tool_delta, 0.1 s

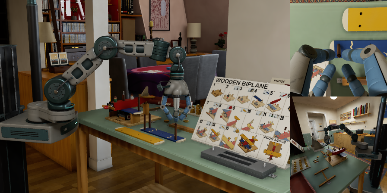R 131 360 1369, 0 100 0, 7 0 100, 25, tips 0 -22 158, 22 0 157, 0 22 158, -21 0 157. Base. Camera 470, 0 20 98, 100 0 0

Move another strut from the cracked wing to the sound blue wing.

R500500503500500500501t500500500i500500500m500500500r500500500 B500500500
